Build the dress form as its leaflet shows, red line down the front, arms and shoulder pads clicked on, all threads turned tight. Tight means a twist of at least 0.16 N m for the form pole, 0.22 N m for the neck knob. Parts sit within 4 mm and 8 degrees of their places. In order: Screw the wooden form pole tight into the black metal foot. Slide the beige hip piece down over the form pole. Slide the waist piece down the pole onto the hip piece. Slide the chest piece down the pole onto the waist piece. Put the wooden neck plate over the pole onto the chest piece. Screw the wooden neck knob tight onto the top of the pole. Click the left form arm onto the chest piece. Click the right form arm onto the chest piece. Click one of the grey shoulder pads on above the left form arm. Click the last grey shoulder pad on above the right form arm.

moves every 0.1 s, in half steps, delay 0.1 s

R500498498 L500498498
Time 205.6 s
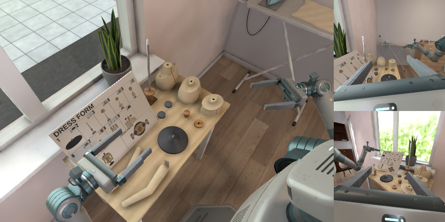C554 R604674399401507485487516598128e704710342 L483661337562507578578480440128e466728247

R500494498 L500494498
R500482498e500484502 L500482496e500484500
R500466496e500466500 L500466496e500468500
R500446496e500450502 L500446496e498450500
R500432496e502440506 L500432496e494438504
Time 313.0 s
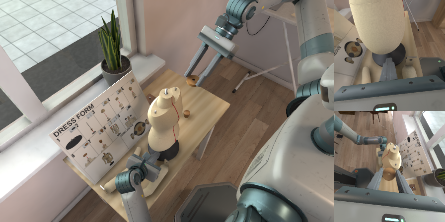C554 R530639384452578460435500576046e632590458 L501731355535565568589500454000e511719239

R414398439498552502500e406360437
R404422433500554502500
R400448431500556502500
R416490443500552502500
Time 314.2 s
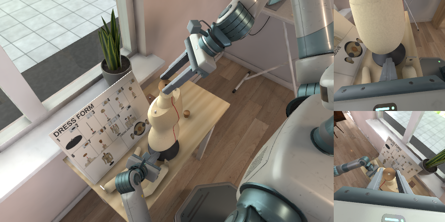C554 R505627367438578491486500599046e600554436 L501731355535565568589500454000e511719239

hold
hold
R502508504
R502516506
R504522506
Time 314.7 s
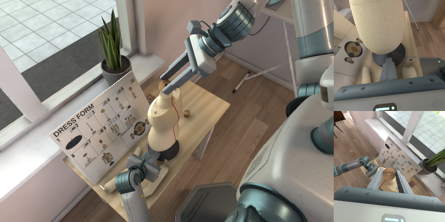C554 R505627367438578492487500599046e600554435 L501731355535565568589500454000e511719239

R502524504
R502526502
R500528500
R500528500
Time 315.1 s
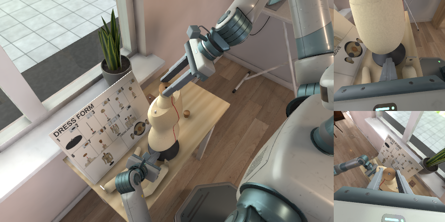C554 R505632368438578492487500599046e599556437 L501731355535565568589500454000e511719239

R502526500
R502520500
hold
hold
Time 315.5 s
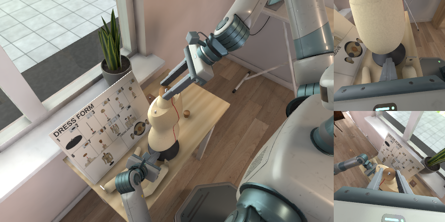C554 R505635368438578492487500599046e597558438 L501731355535565568589500454000e511719239

R500500500502500500521
hold
hold
hold
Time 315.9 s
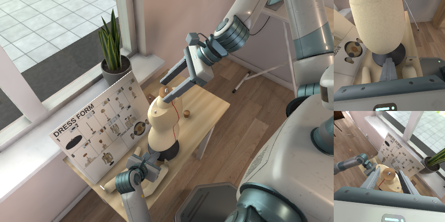C554 R505636368438578492487499599067e596558438 L501731355535565568589500454000e511719239

hold
R502500498
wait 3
R516478503e526486497
R532454503
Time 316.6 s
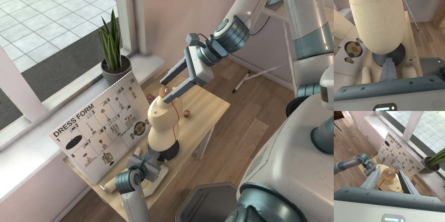C554 R505636368438578492487499599067e596558438 L501731355535565568589500454000e511719239

R554426508500496498500
R570420512500492494500
R585450535500482486500
R594496557503472478500
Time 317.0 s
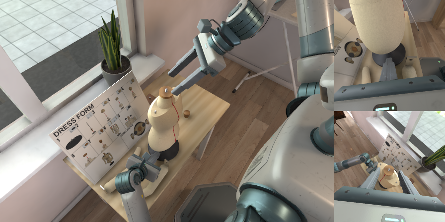C554 R512627369438578492485499599067e606555438 L501731355535565568589500454000e511719239

R589548577505466474500e588586565
R579584585507464474500e570598564
R565610582507464474500e548598558
R555622578509466476497e532594549
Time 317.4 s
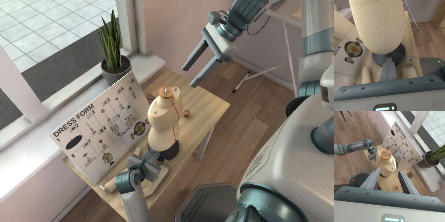C554 R526632381451586484468499595067e621566447 L501731355535565568589500454000e511719239

R546630574511466476500e515586543
R538634569513464476500e497578534
R528640565515464474500e475570529
R518644561515462474497e455562522
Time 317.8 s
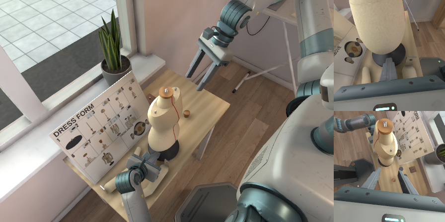C554 R533653393466592481450500587064e625580454 L501731355535565568589500454000e511719239

R510646556517462475500e439556518
R504646554519460477500e429552514
R504646554521460477500e426552511
R506644556521460479495e426552507
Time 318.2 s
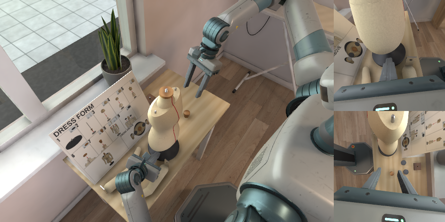C554 R535676402483597484433501574061e617590457 L501731355535565568589500454000e511719239

R508644558523460481500e428554506
R510644554523462483500e430556504
R511640542523466485500e426558499
R509632528518472489500e432558498
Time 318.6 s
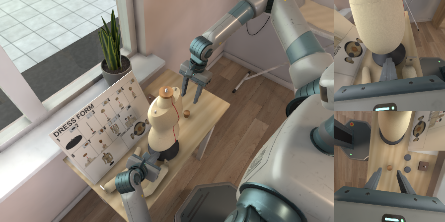C554 R535696410494599491420501560056e606598458 L501731355535565568589500454000e511719239

R505606516514482492500e442554496
R502578508508490496500e464544499
R500546502e478528499
hold
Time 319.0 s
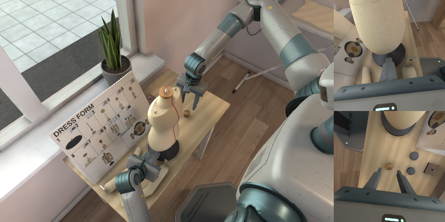C554 R536715414501600500413501550056e597606458 L501731355535565568589500454000e511719239

hold
hold
hold
R500520498
R500542498500500502500e500546504
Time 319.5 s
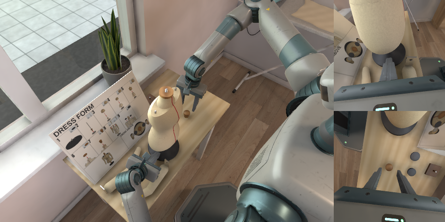C554 R536717414501600500413500549056e595608458 L501731355535565568589500454000e511719239

R500566498e500568506
R500576498e496574504
R500570498e494562502
R502556498
